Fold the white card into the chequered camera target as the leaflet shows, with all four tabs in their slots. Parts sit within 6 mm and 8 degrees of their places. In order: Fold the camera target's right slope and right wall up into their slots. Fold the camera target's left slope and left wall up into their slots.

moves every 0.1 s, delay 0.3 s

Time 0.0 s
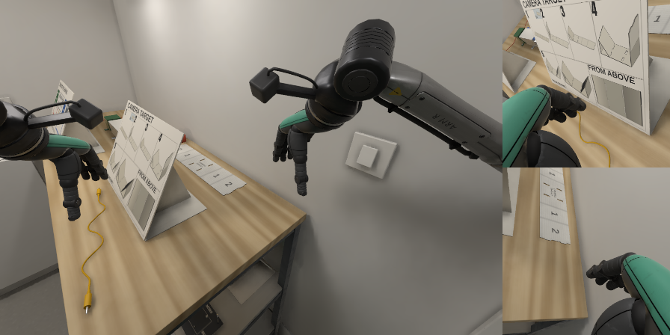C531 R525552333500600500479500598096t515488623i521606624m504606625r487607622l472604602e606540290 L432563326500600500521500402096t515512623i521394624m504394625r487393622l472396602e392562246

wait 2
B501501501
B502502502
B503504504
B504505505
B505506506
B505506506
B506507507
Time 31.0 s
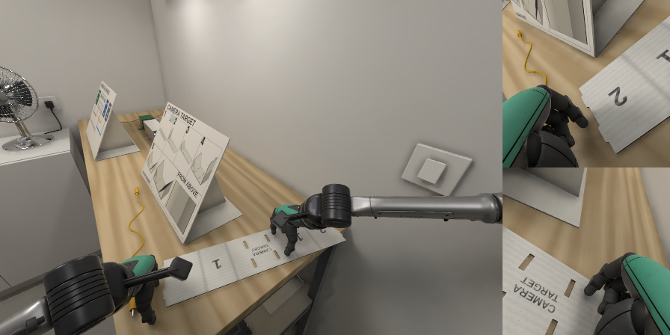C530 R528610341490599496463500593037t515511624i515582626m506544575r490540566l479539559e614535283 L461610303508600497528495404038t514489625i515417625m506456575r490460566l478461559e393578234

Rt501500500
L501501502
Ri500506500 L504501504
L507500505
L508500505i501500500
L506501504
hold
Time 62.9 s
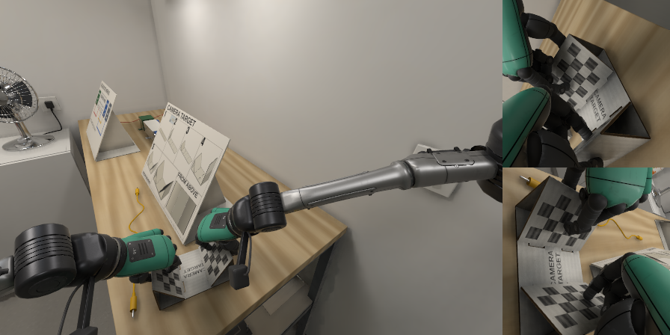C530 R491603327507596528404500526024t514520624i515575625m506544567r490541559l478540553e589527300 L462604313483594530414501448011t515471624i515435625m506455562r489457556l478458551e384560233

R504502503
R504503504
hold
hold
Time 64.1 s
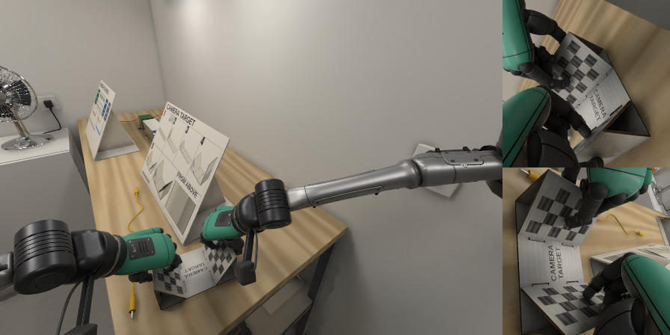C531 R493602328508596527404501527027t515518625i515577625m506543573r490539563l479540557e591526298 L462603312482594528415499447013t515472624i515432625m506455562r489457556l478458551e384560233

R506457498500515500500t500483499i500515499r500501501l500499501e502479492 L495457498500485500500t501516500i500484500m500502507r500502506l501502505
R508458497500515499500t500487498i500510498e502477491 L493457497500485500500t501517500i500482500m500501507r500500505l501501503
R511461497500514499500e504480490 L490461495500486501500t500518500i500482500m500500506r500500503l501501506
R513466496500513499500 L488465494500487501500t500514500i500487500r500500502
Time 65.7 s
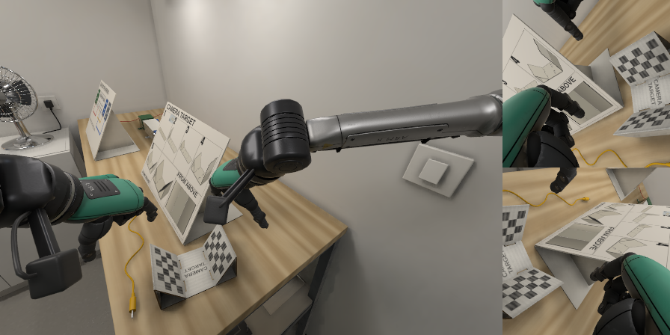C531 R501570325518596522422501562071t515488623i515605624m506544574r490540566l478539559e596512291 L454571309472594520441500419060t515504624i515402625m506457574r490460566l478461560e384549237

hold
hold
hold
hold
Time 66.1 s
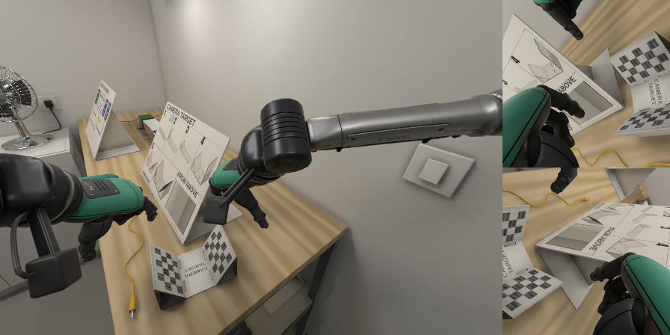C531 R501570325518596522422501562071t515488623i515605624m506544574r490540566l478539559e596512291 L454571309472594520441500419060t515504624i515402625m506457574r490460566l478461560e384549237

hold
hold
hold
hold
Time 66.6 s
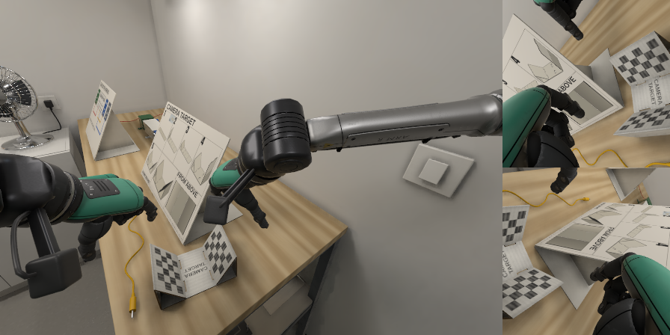C531 R501570325518596522422501562071t515488623i515605624m506544574r490540566l478539559e596512291 L454571309472594520441500419060t515504624i515402625m506457574r490460566l478461560e384549237

done
